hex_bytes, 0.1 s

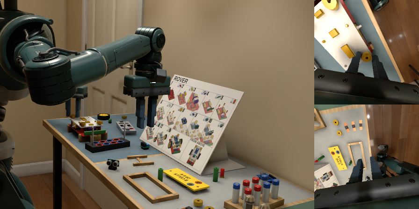R -16 251 981, 0 100 0, -82 0 -57, 19. L -332 395 1629, 0 100 0, -97 0 24, 30. Base. Camera 471, 1 20 98, 100 -5 0

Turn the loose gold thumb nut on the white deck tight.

800800800800800800D2A80080080080280059AB9D800800800
